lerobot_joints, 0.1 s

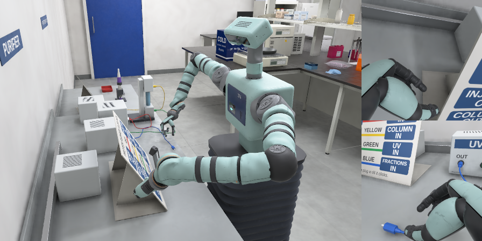R joints 51 100 -103 117 -131 -30 -92, 315 -315 909, -9 73 -68, 99 14 1, 16, tips 13 19 105, 13 59 105, 5 36 62. L joints 54 78 -58 98 -88 49 -125, 513 252 1001, -12 -82 -56, -82 -25 52, 15, tips 13 -20 105, 13 -59 105, 6 -36 63. Torso joints 297. Base. Camera 585 1053 1582, -22 -89 -39, -97 23 1
{"right_j1.pos": 51.5, "right_j2.pos": 100.3, "right_j3.pos": -103.1, "right_j4.pos": 116.9, "right_j5.pos": -131.4, "right_j6.pos": -30.3, "right_j7.pos": -92.3, "right_grip.pos": 19, "right_thumb_x.pos": 12.9, "right_thumb_y.pos": 19.4, "right_thumb_z.pos": 104.5, "right_index_x.pos": 12.9, "right_index_y.pos": 59.4, "right_index_z.pos": 105.1, "right_middle_x.pos": 5.3, "right_middle_y.pos": 36.0, "right_middle_z.pos": 61.9, "left_j1.pos": 53.7, "left_j2.pos": 77.8, "left_j3.pos": -58.1, "left_j4.pos": 98.1, "left_j5.pos": -88.4, "left_j6.pos": 49.0, "left_j7.pos": -125.5, "left_grip.pos": 19, "left_thumb_x.pos": 12.9, "left_thumb_y.pos": -19.9, "left_thumb_z.pos": 104.8, "left_index_x.pos": 12.7, "left_index_y.pos": -59.0, "left_index_z.pos": 105.4, "left_middle_x.pos": 5.7, "left_middle_y.pos": -36.4, "left_middle_z.pos": 62.6, "t1.pos": 296.9, "forward.pos": 0.0, "left.pos": 0.0, "turn_left.pos": 0.0}

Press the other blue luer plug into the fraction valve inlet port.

{"right_j1.pos": 48.1, "right_j2.pos": 96.9, "right_j3.pos": -100.5, "right_j4.pos": 118.3, "right_j5.pos": -124.6, "right_j6.pos": -26.2, "right_j7.pos": -102.2, "right_grip.pos": 19, "right_thumb_x.pos": 13.0, "right_thumb_y.pos": 19.3, "right_thumb_z.pos": 104.5, "right_index_x.pos": 12.9, "right_index_y.pos": 59.8, "right_index_z.pos": 105.1, "right_middle_x.pos": 5.2, "right_middle_y.pos": 36.1, "right_middle_z.pos": 62.1, "left_j1.pos": 55.1, "left_j2.pos": 76.6, "left_j3.pos": -59.1, "left_j4.pos": 100.2, "left_j5.pos": -92.0, "left_j6.pos": 48.3, "left_j7.pos": -120.3, "left_grip.pos": 18, "left_thumb_x.pos": 12.7, "left_thumb_y.pos": -20.5, "left_thumb_z.pos": 104.0, "left_index_x.pos": 13.3, "left_index_y.pos": -58.5, "left_index_z.pos": 104.6, "left_middle_x.pos": 5.6, "left_middle_y.pos": -36.5, "left_middle_z.pos": 62.7, "t1.pos": 296.8, "forward.pos": 0.0, "left.pos": 0.0, "turn_left.pos": 0.0}
